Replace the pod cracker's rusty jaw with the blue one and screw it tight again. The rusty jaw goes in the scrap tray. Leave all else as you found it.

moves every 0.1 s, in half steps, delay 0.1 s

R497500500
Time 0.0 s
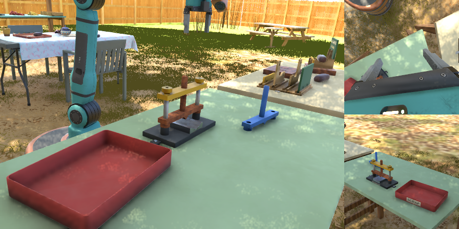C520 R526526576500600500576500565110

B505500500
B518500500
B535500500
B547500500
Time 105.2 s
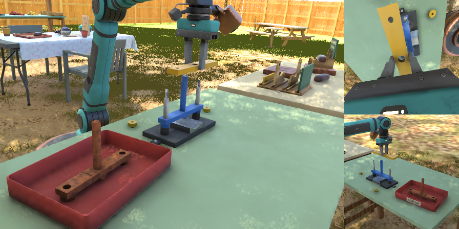C520 R516541463500600499420501560036

R481520511
hold
hold
hold
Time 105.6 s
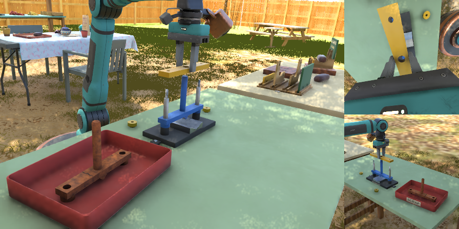C520 R511544467500600499420501560036

hold
R497500500
R497504500
R497510500
R496512501
R496512501
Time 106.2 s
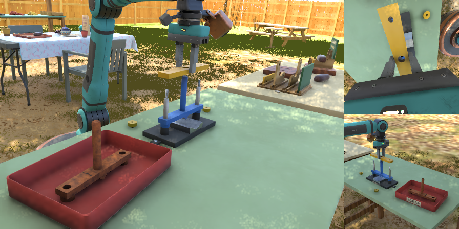C520 R511545467500600499420500560036

R497512500
R497512500
R497512500
R497512500
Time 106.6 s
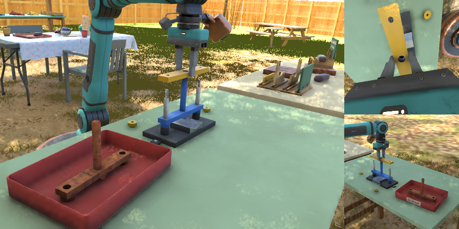C520 R511547467500600499420500560036

R497512500
R497514500
R497514500
R497512502
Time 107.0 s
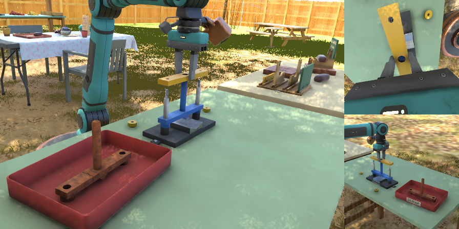C520 R511550466500600499420500560036

R497512502
R498512501
R497514500
R497514500
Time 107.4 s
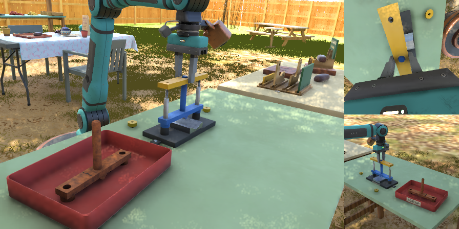C520 R511552467500600499420501560036

R497512500
R497512500
R497512500
R497512500
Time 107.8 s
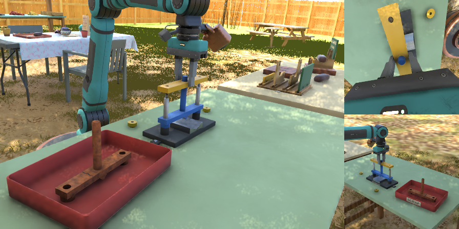C520 R511555467500600499420500560036

R496512501
R496512501
R496514501
R497514500
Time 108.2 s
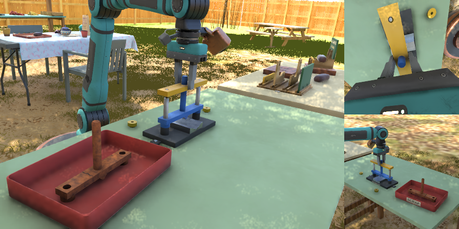C520 R511557467500600499420501560036

R498512501
R498510501
hold
hold
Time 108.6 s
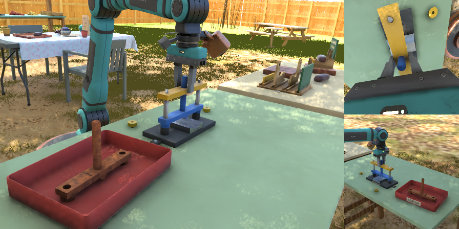C520 R511560467500600499420500560036

hold
R497498500
hold
hold
hold
R497500500500500500520
R497502500
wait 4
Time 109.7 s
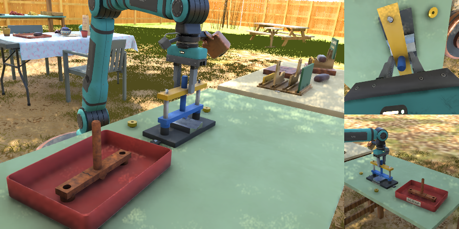C520 R511560467500600499420500560052

R496492501
R496474501
R497450500
R498424501
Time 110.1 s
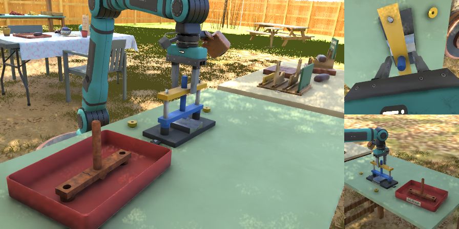C520 R511559467500600499420500560056

R501414504502496499500
R504422512502490499500
R511444529500480500497
R524470554500468500500
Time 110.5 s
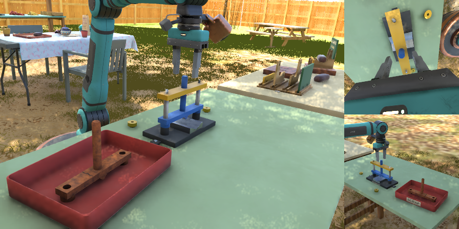C520 R511546467500600500419500558056

R538496579500460500500
R548520596500452500500
R552540606500446500497
R553556607500444500500
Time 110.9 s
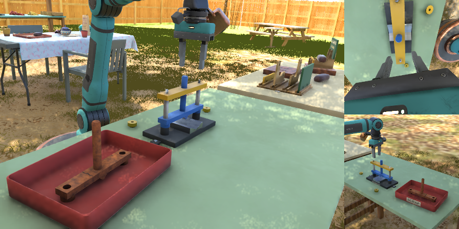C520 R517544478500600499408500540053

R554566604502444499500
R551574601502444499500
R548582596502444499500
R544588592500444500500
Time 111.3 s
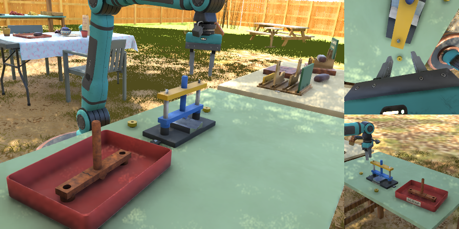C520 R526554495500600499400500509050

R540596582500444500497
R532602568502446499497
R525598551503452500500
R513580532502464499500
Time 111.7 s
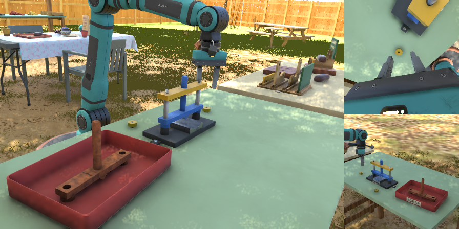C520 R534570509500600499403500476047

R506558515500478500500
R499532506
R498514501500496500500
hold
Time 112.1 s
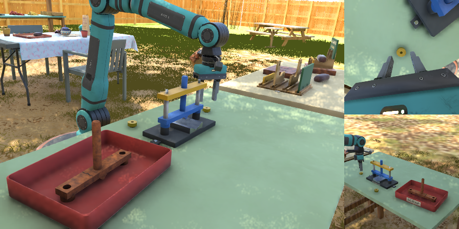C520 R536581513500600499408500461047

hold
hold
R498512501
R498526501
R498536501
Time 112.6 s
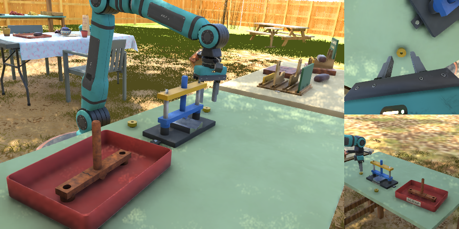C520 R536582514500600499408500460047

R498540501
R497536500
R497532500
R496520501
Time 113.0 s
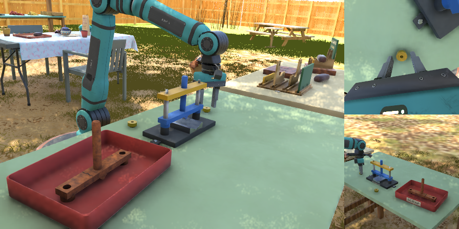C520 R536588514500600499408500460047

hold
hold
hold
R497500500502500499460
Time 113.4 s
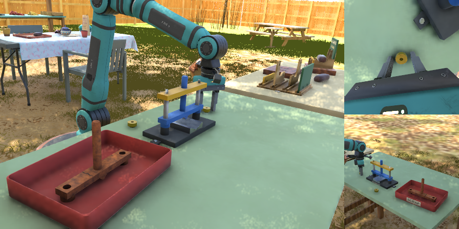C520 R536591514500600499408500460047

R497500500502500499460
R497500500500500500463
hold
hold
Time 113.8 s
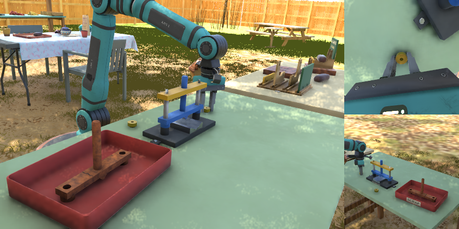C520 R536591514500600500408500460029

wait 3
R500500500
hold
hold
R498482501
R497462500
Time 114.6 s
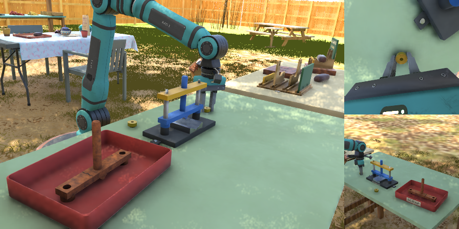C520 R536591514500600500408500460029

R497428500
R496404498500502500500
R495386494
R493378490
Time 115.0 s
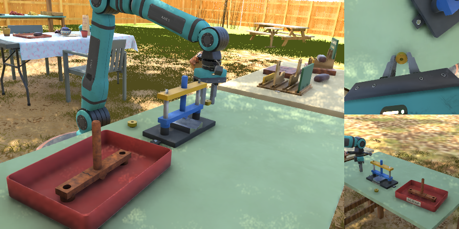C520 R536582514500600500408500460029

R490374483500502500500
R488372477
R483376466500504500500
R478382456
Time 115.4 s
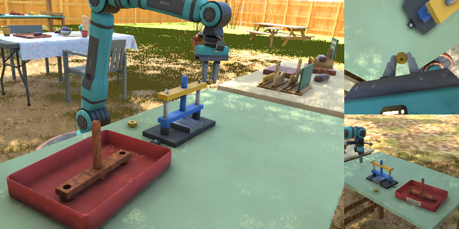C520 R535561511500600500408500461029

R472400441
R470422431500502500500
R463456418
R462484414500502500500
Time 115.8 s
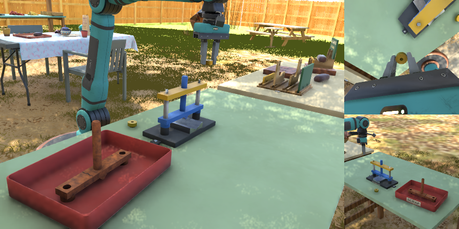C520 R531544503500600500407500463029

R461518412500504500500
R464540420
R472550441
R481544464
